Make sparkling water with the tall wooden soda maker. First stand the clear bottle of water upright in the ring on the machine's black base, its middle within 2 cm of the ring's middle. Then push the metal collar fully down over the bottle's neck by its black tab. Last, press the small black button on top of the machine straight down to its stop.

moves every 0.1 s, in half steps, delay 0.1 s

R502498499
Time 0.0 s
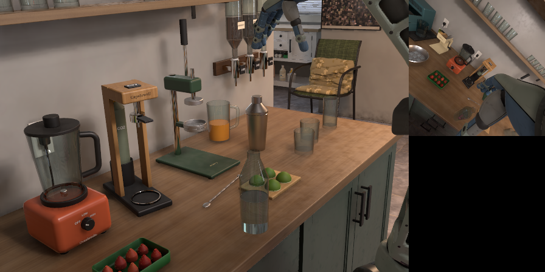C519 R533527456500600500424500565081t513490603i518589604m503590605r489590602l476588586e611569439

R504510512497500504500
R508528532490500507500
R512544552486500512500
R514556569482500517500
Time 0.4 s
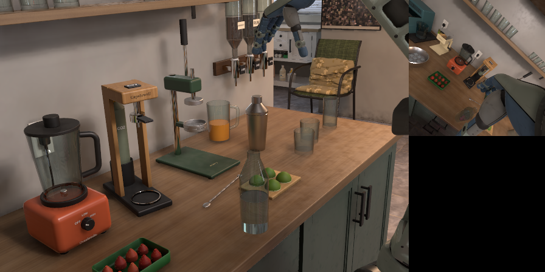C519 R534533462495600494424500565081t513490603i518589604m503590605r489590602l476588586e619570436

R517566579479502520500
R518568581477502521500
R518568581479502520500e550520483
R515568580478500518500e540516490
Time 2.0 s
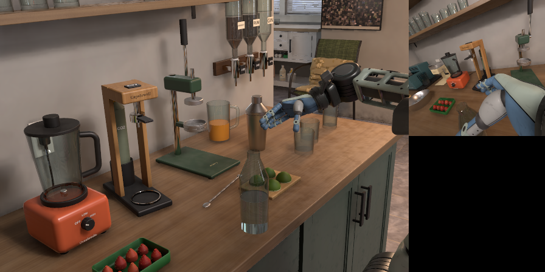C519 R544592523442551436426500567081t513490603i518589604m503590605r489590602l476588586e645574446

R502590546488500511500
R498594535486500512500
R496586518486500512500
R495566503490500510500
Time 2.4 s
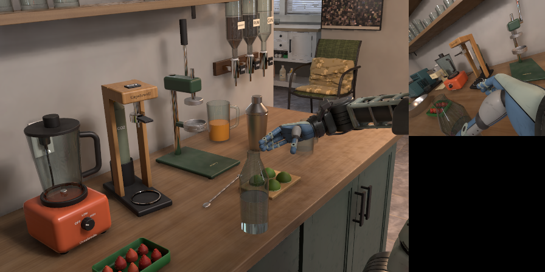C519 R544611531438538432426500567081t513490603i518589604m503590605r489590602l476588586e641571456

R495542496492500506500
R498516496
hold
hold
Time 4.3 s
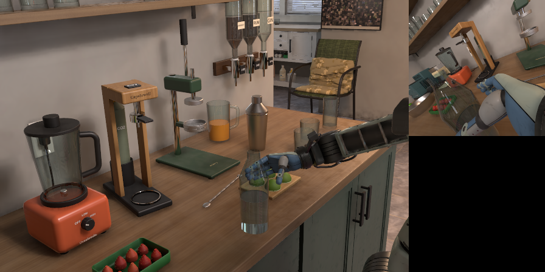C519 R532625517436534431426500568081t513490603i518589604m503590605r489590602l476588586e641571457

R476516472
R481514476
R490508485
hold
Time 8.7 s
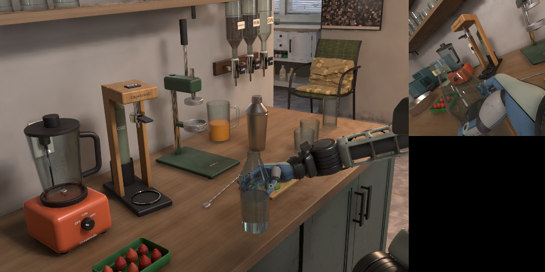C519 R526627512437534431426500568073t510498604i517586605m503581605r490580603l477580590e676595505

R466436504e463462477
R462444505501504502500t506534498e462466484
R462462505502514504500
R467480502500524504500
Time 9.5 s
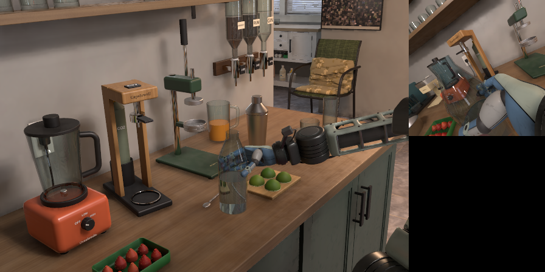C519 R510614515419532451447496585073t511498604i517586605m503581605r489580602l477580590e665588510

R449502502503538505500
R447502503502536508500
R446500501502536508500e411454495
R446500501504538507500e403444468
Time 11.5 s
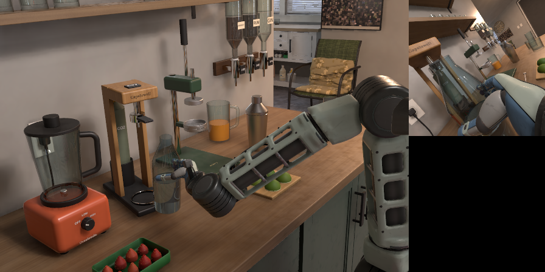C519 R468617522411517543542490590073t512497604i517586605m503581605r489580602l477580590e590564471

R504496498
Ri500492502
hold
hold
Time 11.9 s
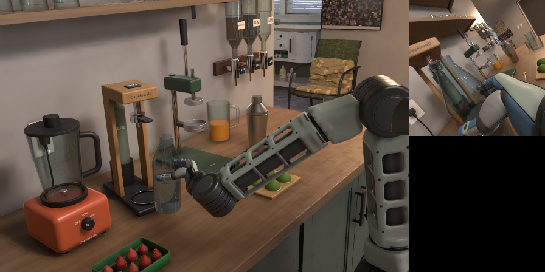C519 R469617522411517543542490590073t512498604i517586605m503581605r489580602l477580590e591564471

R491496514501500502500
R479496529502500504500
R470496541504500503500
R465496548504500503500
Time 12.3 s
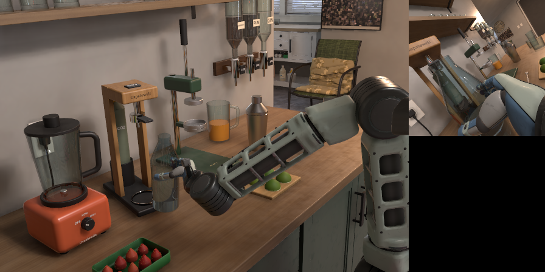C519 R465617526411515543542490590073t512498604i517586605m503581605r489580602l477580590e585565469

R461496555503500505500e445512468
R460496553
R461496550502500504500
R465496550502500504500
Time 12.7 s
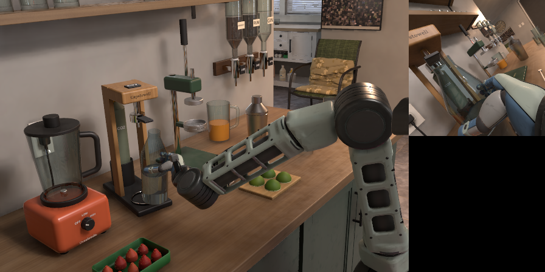C519 R456617538411513543542489590073t512498604i517586605m503581605r489580602l477580590e573568463

R471496540502500504500
R479496529502500504500
R490494515
Rt503535498i500493502m501491500r501495501
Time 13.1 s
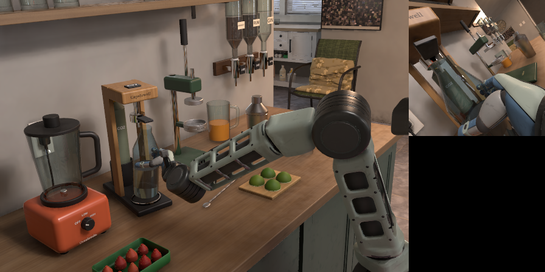C519 R450617546411510543542489590073t512498604i517586605m503581605r489580602l477580590e565570462

hold
R504496498
R504498498
R503504496
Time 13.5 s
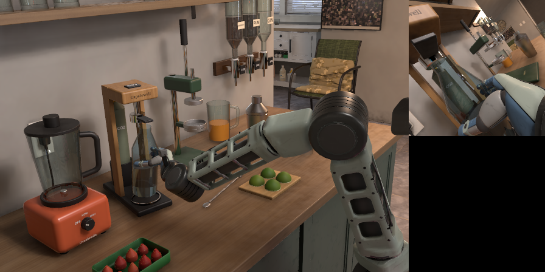C519 R450617546410510543542489590073t512499605i517587605m503582605r489581602l477580590e565570462

R503510496503498501500
R503512496
R504512495501500502500
R505506493
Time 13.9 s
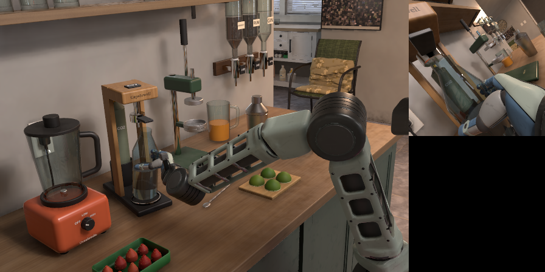C519 R450620546410510543542488590073t512499605i517587605m503582605r489581602l477580590e564571461

R509500491499500498500
R509496491496500497500
R507496492494500497500
R502496499493500495500
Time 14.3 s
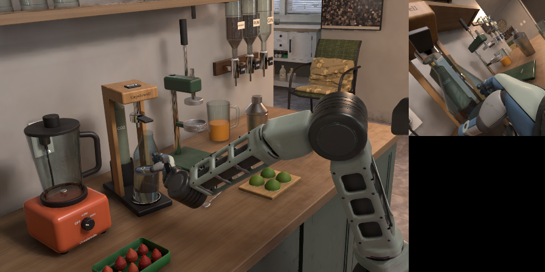C519 R452621544410511543542490590073t512499605i517587605m503582605r489581602l477580590e566570462

R497496506489500492500
R492496511486500491500
R493498513486500491500
R491500514488500490500
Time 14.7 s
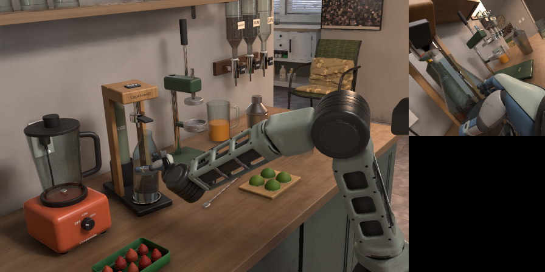C519 R450622546411520541541495591073t511500605i517588605m503583605r489581602l477580590e566570463

R491500514489500492500
R494500510493500495500
R498502508
R497502504
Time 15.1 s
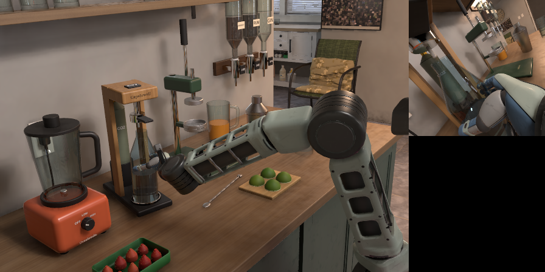C519 R448623549412527540541499591073t513500605i517588605m503583605r489581602l477580590e564570463

R500500500
hold
hold
Rt499529498i500491502m500492500r500495501
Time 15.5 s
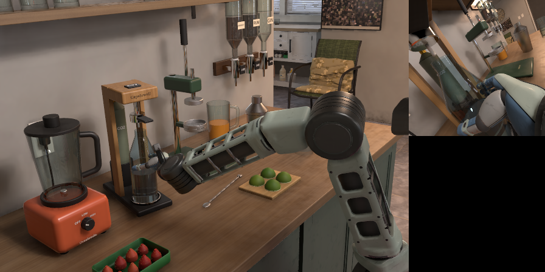C519 R448623549413527540541499591073t514500605i518588605m503583605r490581602l477580590e564571463

Rt499525500i500496501
Rt496506501i500507496m500502498r500501500l499503499
Rt499484496i500516491m500514494r500510497l499507496
Rt502470486i500523485m500523488r500521491l498518488
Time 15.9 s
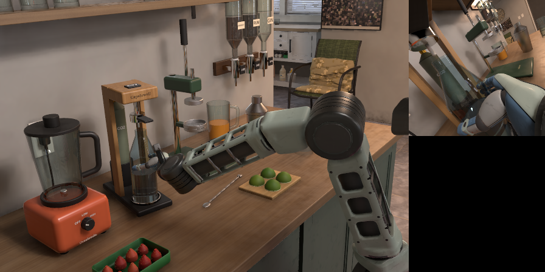C519 R448623549413527540541499591075t514500605i518590603m503585604r490583602l477581589e564571463

Rt502473486i500516489r500525488l498522482
R502498499t497483488i500509493r500517490
Rt497493494m500507496
Rr500505496
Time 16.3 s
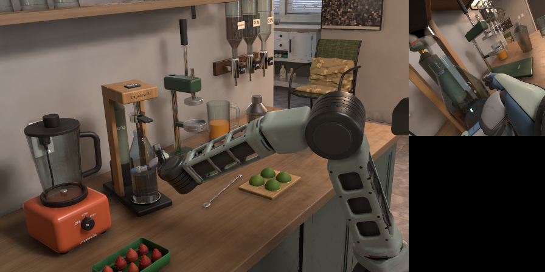C519 R448623549412527540541499591081t514471591i518609590m503607593r489607591l475601575e564571463

R505496497t500498498m500503498l499504495
R522488491e525492500
R540480481l499503497
R557468470
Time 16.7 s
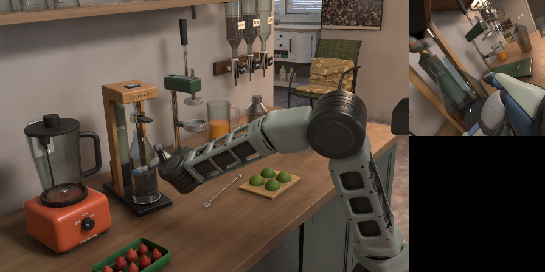C519 R451622548412527540541499591081t513469589i518610590m503611591r489611588l475604571e569569464

R564458466501500497500l500501498
R550452467503498489500l500501499
R532448467509496479500
R519444467513496473500
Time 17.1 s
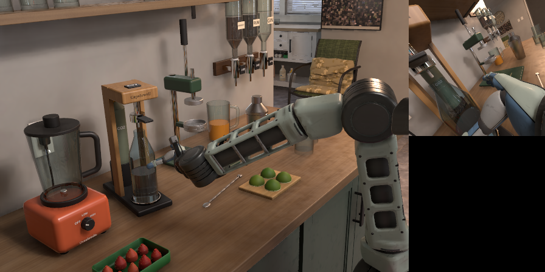C519 R462613541414531540540495591081t513468589i518610590m503611591r489611588l474606569e588564472

R512438467514496467500
R508432464515494465500
R505430463515494465500
R505428463515496465500
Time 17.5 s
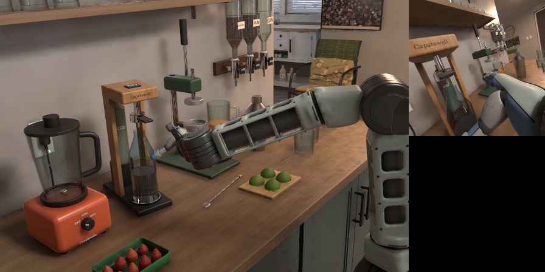C519 R464600534422547541533476591081t513468589i518610590m503611591r489611588l474606569e595564476

R504430461515496465500
R505432463515494465500
R506436465514496467500
R506446472511496474500
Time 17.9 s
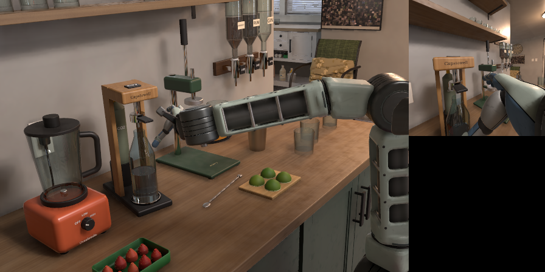C519 R466586526435562544521459589081t513468589i518610590m503611591r489611588l474606569e597563476

R502462478508498482500
R502478487506498490500
hold
R503498501500500500500
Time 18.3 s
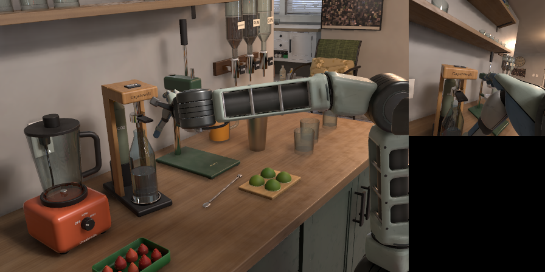C519 R466580523442567547515452587081t513468589i518610590m503611591r489611588l474606569e597563476

hold
R502498499
Rt514510506i500502499m500501500
Rt540533509i502505496m500503501r499502499l499500500
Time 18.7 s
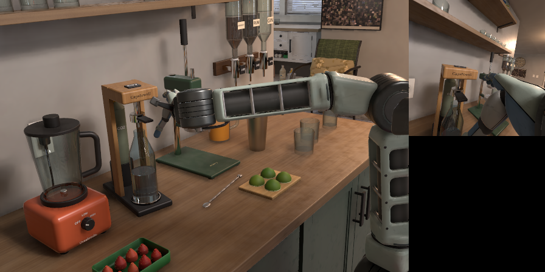C519 R466580523442567547515452587081t513469589i518610590m503611591r489611588l474606569e596563476

Rt555562498i503506495m500512498r498503499l497499501
Rt542584479i504506495m501516495r497508496l495499501
Rt504587465i503504496m501513495r497508495l494500500
Rt480563471i502503497l495500499
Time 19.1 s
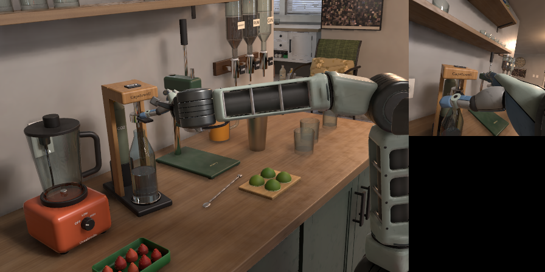C519 R466580523442567547515452587069t574540583i521617585m503626587r487618585l471603572e596563476

Rt477532486m500499501r499500500
Rt487508499i497493508m500494506r500497503
Rt493491509i492468522m499463519r500480514l500493507
Rt489477512i492439524m500425506r503437512l504467517
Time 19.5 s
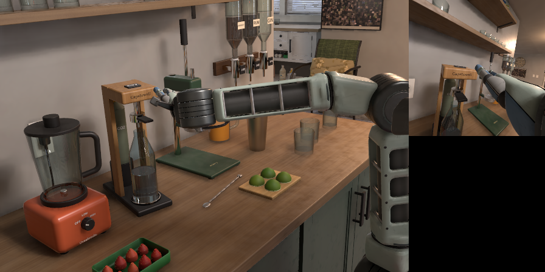C519 R466580523442567547515452587023t551585564i521615587m504624590r486618585l467604571e596563476

Rt481467508i496433513m501419474r505419482l511437504
Rt472462497i499450501m502447458r505438458l513438475
Ri500477497l507462465
Rt488484497l505490473
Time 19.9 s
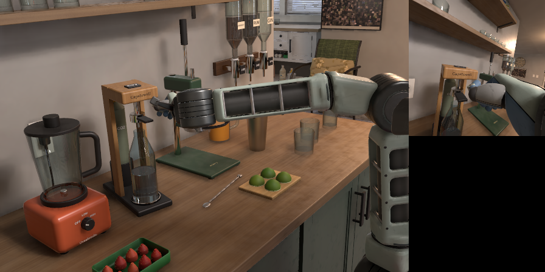C519 R466580523442567547515452587000t527548572i514545606m505538569r491534566l477535568e596563476

Rt495496497
R498498501t498498498i500497499m500500499
R490498515t498499499
R478498532l500500499
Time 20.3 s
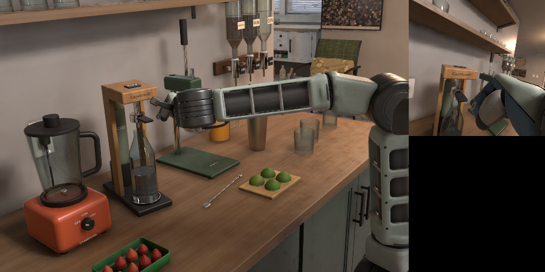C519 R466580523442567547515452587000t519538568i514541605m505537563r491534556l482532551e595564475

R468500546t499499500i500499500
R461500555
R465502550
R473504539e458508477
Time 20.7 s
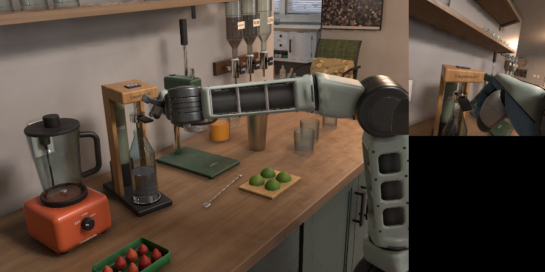C519 R458580534443567547515452587000t518537568i514540605m505537563r491534556l481532550e586565470

R484514525
R492522506
R501524502
R502522499
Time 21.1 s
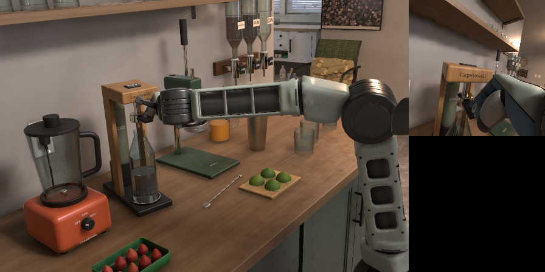C519 R455584539442567547515452587000t518537568i515540604m505537563r491534556l481532550e582565468

R502528499
R502530499
R502530499
R502526499
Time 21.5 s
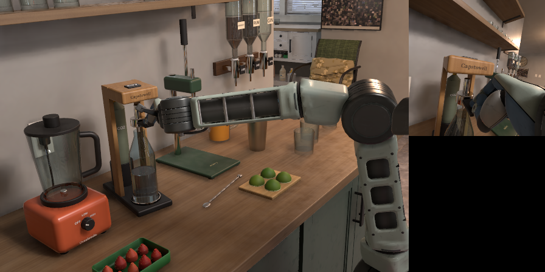C519 R455589538442567547515452586000t518537568i514540605m505537563r491534556l481532550e582565468

R502516499
hold
hold
R504490498
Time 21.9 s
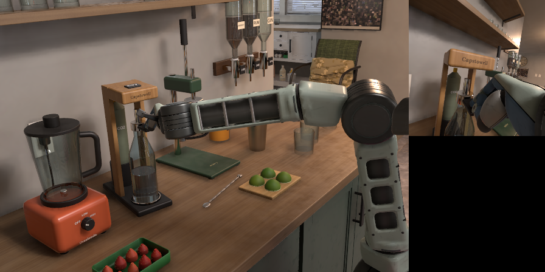C519 R455590538442566547515452586000t518537568i514541605m505537563r491534556l481532550e582565468

R506466494
R509434491
R510412490
R507402492
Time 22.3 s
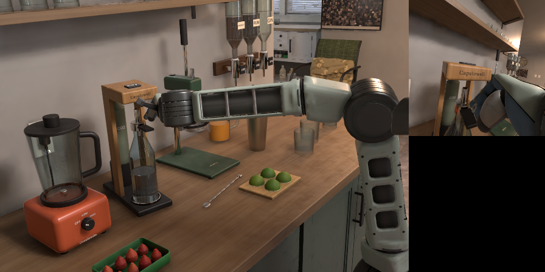C519 R456579537443567547515452587000t518537568i515540604m505537563r491534556l481532550e584565469

R503398496
R492402511
R479416529
R465448548
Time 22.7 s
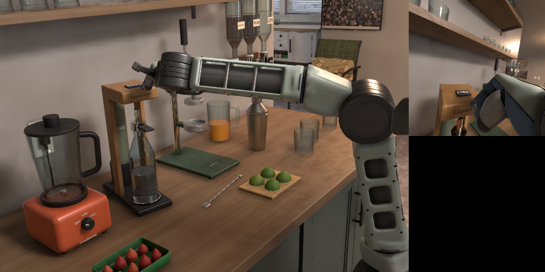C519 R454559540443567547515452587000t518537568i515540604m505537563r491534556l481532550e577566468

R459478558e423522491
R464498551
R474510536501500502500
R488520520
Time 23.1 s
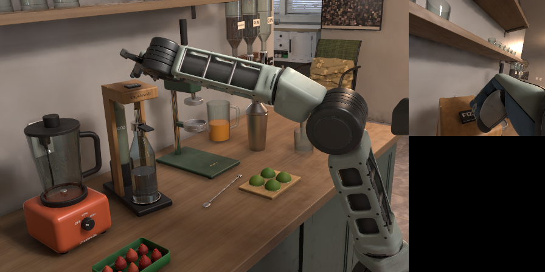C519 R446557551443567547515452587000t518537568i515540604m505537563r491534556l481532550e564570468

R497526504
R504520498
R502516499
R502514499
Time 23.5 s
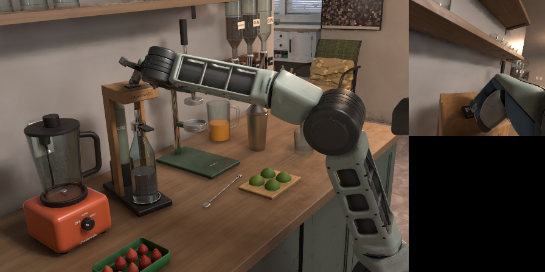C519 R446562552442567547515452587000t518537568i515540604m505537563r491534556l481532550e565570467

R504514498
R502510499
hold
Ri500499500
hold
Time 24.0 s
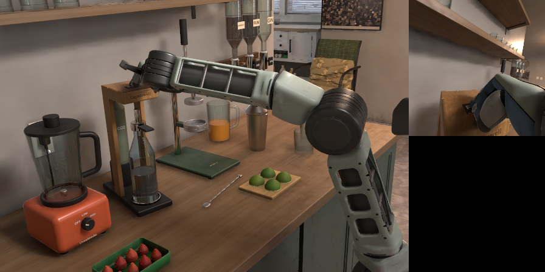C519 R446563551442566547515452586000t518537568i515541605m505537563r491534556l481532550e565570467

R501504502
R503486501i500498499
R508466494
R523452470
R541452444
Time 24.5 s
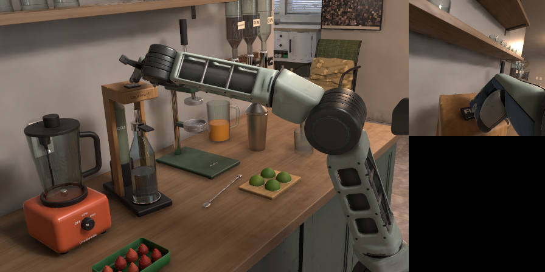C519 R448558549442567547515452587000t518537568i515539604m505537563r491534556l481532550e567569468

R556468427i500499500
R562488417
R563496414i500500501
R562496420i500501500
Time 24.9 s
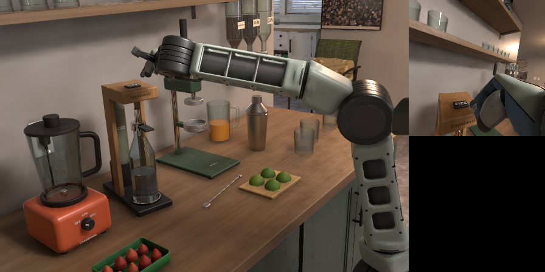C519 R460554532442567547515452586000t518537568i515539604m505537563r491534556l481532550e585565470

R549496435
R535496452
R518498474
R507498492i500501500
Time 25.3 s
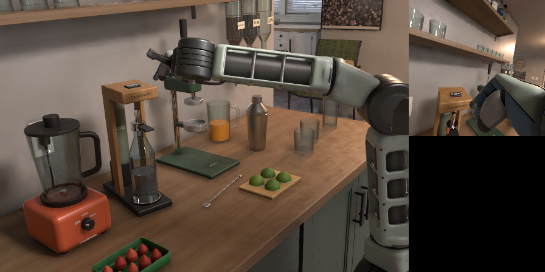C519 R468553521442567547515452587000t518537568i515538604m505537563r491534556l481532550e594564474

hold
Ri500501500
Ri500501500
hold
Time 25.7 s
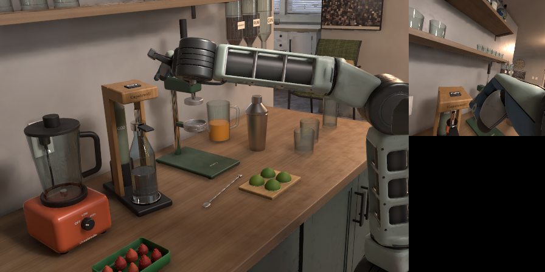C519 R468553521442567547515452587000t518537568i515537604m505537563r491534556l481532550e594564474

Ri500501500
hold
hold
Ri500501500
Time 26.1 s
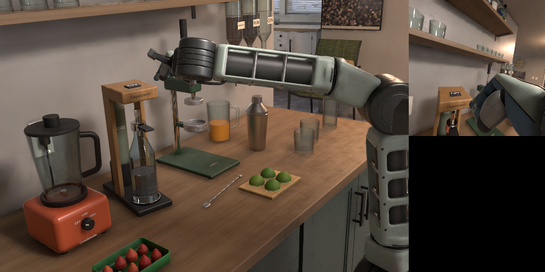C519 R468553521442567547515452587000t518537568i515537603m505537563r491534556l481532550e594564474

done
